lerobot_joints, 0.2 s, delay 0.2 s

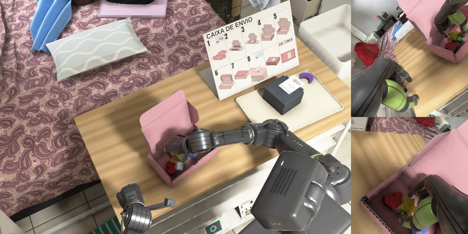R joints 63 16 -63 101 36 -91 51, 509 9 61, -1 -2 -100, 96 28 -2, 28, tips 15 18 124, 15 75 125, 7 45 63, -10 43 56, -22 42 51. L joints 44 66 -32 133 59 -76 38, 432 231 134, 13 -5 -99, -94 31 -14, 18, tips 15 -24 124, 15 -70 126, 7 -43 74, -10 -40 66, -21 -40 59. Torso joints 334. Base. Camera -99 410 1347, 48 -33 -81, -62 -78 -5
{"right_j1.pos": 62.7, "right_j2.pos": 16.5, "right_j3.pos": -62.9, "right_j4.pos": 101.1, "right_j5.pos": 35.8, "right_j6.pos": -90.7, "right_j7.pos": 51.1, "right_grip.pos": 29, "right_thumb_x.pos": 15.3, "right_thumb_y.pos": 17.5, "right_thumb_z.pos": 124.3, "right_index_x.pos": 15.4, "right_index_y.pos": 75.2, "right_index_z.pos": 125.2, "right_middle_x.pos": 6.5, "right_middle_y.pos": 44.9, "right_middle_z.pos": 62.9, "right_ring_x.pos": -10.5, "right_ring_y.pos": 42.5, "right_ring_z.pos": 55.8, "right_little_x.pos": -22.0, "right_little_y.pos": 41.6, "right_little_z.pos": 50.8, "left_j1.pos": 44.1, "left_j2.pos": 65.6, "left_j3.pos": -31.8, "left_j4.pos": 133.3, "left_j5.pos": 59.4, "left_j6.pos": -76.5, "left_j7.pos": 37.5, "left_grip.pos": 18, "left_thumb_x.pos": 15.0, "left_thumb_y.pos": -23.9, "left_thumb_z.pos": 124.4, "left_index_x.pos": 15.2, "left_index_y.pos": -69.9, "left_index_z.pos": 125.8, "left_middle_x.pos": 6.7, "left_middle_y.pos": -43.3, "left_middle_z.pos": 73.9, "left_ring_x.pos": -9.8, "left_ring_y.pos": -40.0, "left_ring_z.pos": 66.1, "left_little_x.pos": -21.4, "left_little_y.pos": -39.6, "left_little_z.pos": 59.1, "t1.pos": 334.0, "forward.pos": 0.0, "left.pos": 0.0, "turn_left.pos": 0.0}

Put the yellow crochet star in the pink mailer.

{"right_j1.pos": 59.8, "right_j2.pos": 16.7, "right_j3.pos": -63.9, "right_j4.pos": 99.4, "right_j5.pos": 32.9, "right_j6.pos": -86.6, "right_j7.pos": 50.2, "right_grip.pos": 13, "right_thumb_x.pos": 16.2, "right_thumb_y.pos": 31.6, "right_thumb_z.pos": 122.1, "right_index_x.pos": 16.3, "right_index_y.pos": 61.8, "right_index_z.pos": 122.8, "right_middle_x.pos": 6.6, "right_middle_y.pos": 45.0, "right_middle_z.pos": 62.9, "right_ring_x.pos": -10.7, "right_ring_y.pos": 42.8, "right_ring_z.pos": 55.5, "right_little_x.pos": -21.6, "right_little_y.pos": 41.6, "right_little_z.pos": 50.8, "left_j1.pos": 43.9, "left_j2.pos": 65.7, "left_j3.pos": -31.7, "left_j4.pos": 133.3, "left_j5.pos": 59.4, "left_j6.pos": -76.3, "left_j7.pos": 37.5, "left_grip.pos": 18, "left_thumb_x.pos": 14.9, "left_thumb_y.pos": -23.7, "left_thumb_z.pos": 124.4, "left_index_x.pos": 15.1, "left_index_y.pos": -69.9, "left_index_z.pos": 125.8, "left_middle_x.pos": 6.6, "left_middle_y.pos": -43.8, "left_middle_z.pos": 73.7, "left_ring_x.pos": -9.9, "left_ring_y.pos": -40.7, "left_ring_z.pos": 65.9, "left_little_x.pos": -20.8, "left_little_y.pos": -39.6, "left_little_z.pos": 58.3, "t1.pos": 334.0, "forward.pos": 0.0, "left.pos": -0.1, "turn_left.pos": 0.0}
